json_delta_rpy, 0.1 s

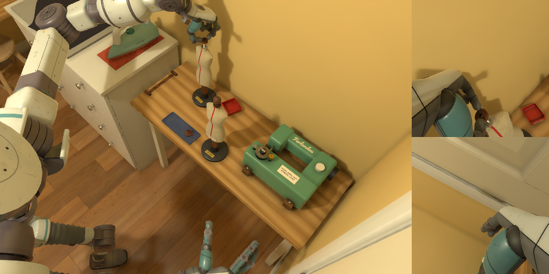R 641 -82 1022, 50 86 12, 86 -50 1, 119, tips 21 -14 152, 30 130 154, 6 130 155. L 638 660 1115, 0 0 -100, -90 -43 0, 11, tips 24 -36 133, 27 -77 136, 8 -56 79. Base. Camera 544 -291 1930, 6 52 -85, 99 -10 0

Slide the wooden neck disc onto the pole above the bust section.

{"left": {"position": {"x": -0.4, "y": 0.0, "z": -3.2}, "grip": 0.00}}
